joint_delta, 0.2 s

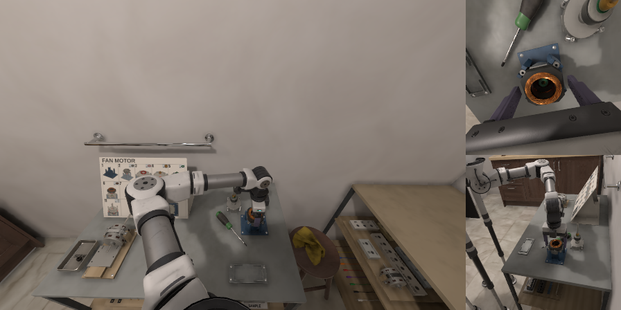R joints -28 90 100 114 94 81 18, 630 -213 89, 0 0 -100, 97 -25 0, 88. Torso joints 659. Base. Camera 255 -20 707, 79 -19 -58, -23 -97 0

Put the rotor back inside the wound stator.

R495524467508466520501500 B500500500
